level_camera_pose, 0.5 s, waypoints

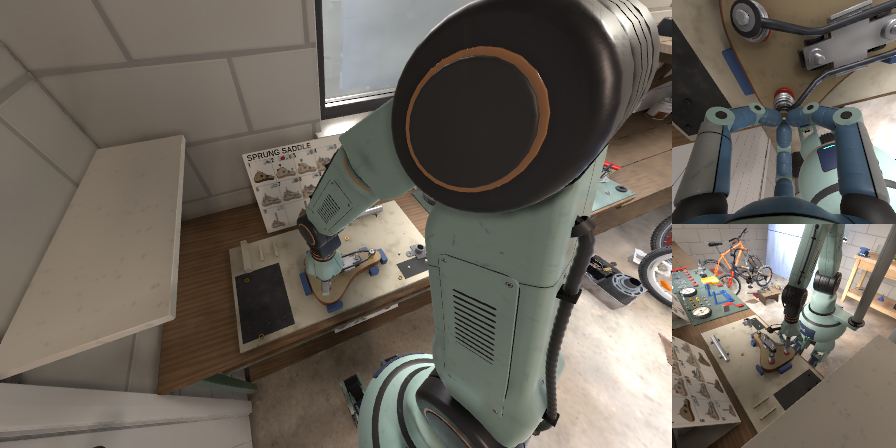R -30 600 282, 0 100 0, 90 0 -43, 8, tips 0 -12 132, 10 6 132, -10 6 133. Base. Head -22 51. Camera 709, 0 77 63, 100 0 0
R492650321500600500590500457008t500500500i500500500m500500500 B500500500 E500500

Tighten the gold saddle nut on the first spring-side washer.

R492650321501600500584499446000t500503498i496498497m505497497 B500501500
